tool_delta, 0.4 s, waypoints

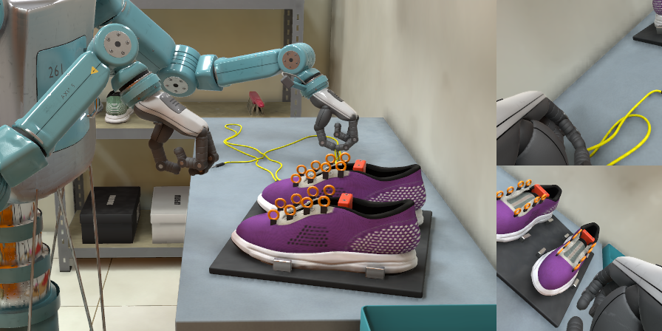R -97 413 1215, 0 100 0, 97 0 -25, 4, tips 18 33 106, 18 61 108, 6 43 74. L 194 521 1701, -6 98 -20, -97 -1 25, 0, tips 18 -38 107, 19 -51 108, 6 -45 63. Base. Camera 555, 0 31 95, 100 -1 0

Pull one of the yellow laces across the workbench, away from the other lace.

R500500500500500500499t500500500i499501500m500500500 L468500524500500500501t500495497i501505496m500500500
